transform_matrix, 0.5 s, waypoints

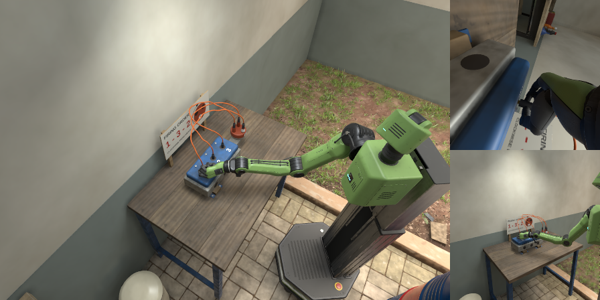R 736 -297 148, 67 -67 -32, 71 70 4, 2, tips 16 35 105, 18 58 108, 7 45 62, -10 43 55. Base. Camera 693 577 1389, -6 -62 -78, -100 8 1
matrix: -0.200 0.712 0.673 0.736 0.255 0.701 -0.666 -0.297 -0.946 0.038 -0.322 0.148; gripper: 0.002; thumb: 0.016 0.035 0.105; index: 0.018 0.058 0.108; middle: 0.007 0.045 0.062; ring: -0.010 0.043 0.055
base: 0.000 0.000 0.000

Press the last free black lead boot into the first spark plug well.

matrix: -0.221 0.712 0.667 0.735 0.250 0.702 -0.667 -0.298 -0.943 0.019 -0.333 0.141; gripper: 0.000; thumb: 0.020 0.055 0.092; index: 0.023 0.035 0.091; middle: 0.007 0.045 0.063; ring: -0.010 0.043 0.054
base: 0.000 0.000 -0.001
